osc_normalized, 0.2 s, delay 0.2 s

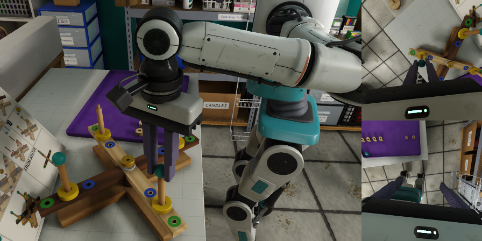R 277 -128 347, 0 0 -100, 0 -100 0, 128. L 242 622 179, 0 0 -100, 98 -19 0, 26. Base. Camera 102 991 568, 22 -79 -57, -95 -29 3

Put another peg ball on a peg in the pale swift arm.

[0.000, 0.000, 0.000, 0.000, 0.000, 0.000, -1.00, 0.000, 0.000, 0.000, 0.000, 0.000, 0.000, 0.42, 0.000, 0.000, 0.000]
